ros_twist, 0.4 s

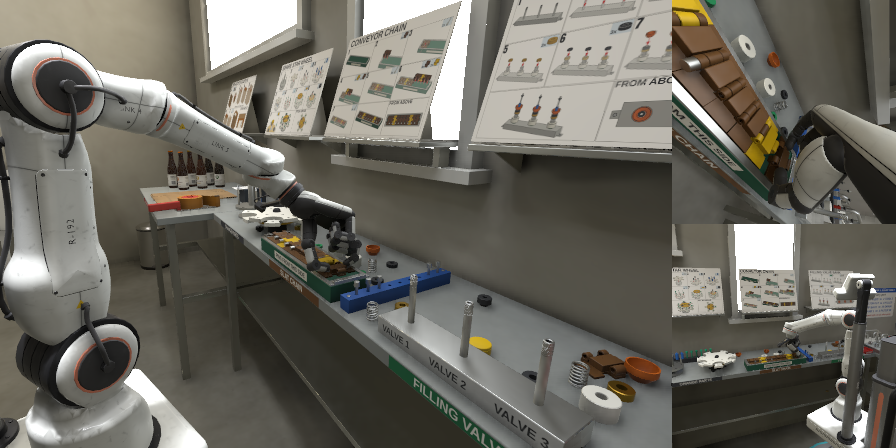R 553 -58 47, -15 -48 -87, 96 -28 -1, 22, tips 24 37 155, 24 95 156, 9 64 90, -14 61 80, -31 59 73. Base. Camera -39 -573 364, 72 64 -25, 67 -75 1

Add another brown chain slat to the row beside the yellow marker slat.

twist: {linear: {x: 0.003, y: 0.022, z: 0.000}, angular: {x: 0.00, y: -0.01, z: 0.01}}
gripper: {position: 0.006}
thumb: {thumb_x: -0.002, thumb_y: 0.000, thumb_z: 0.001}
index: {index_x: 0.000, index_y: 0.000, index_z: 0.000}
middle: {middle_x: 0.000, middle_y: 0.000, middle_z: 0.000}
ring: {ring_x: 0.000, ring_y: 0.000, ring_z: 0.000}
little: {little_x: 0.000, little_y: 0.000, little_z: 0.000}
cmd_vel: {linear: {x: 0.000, y: 0.000}, angular: {z: 0.000}}
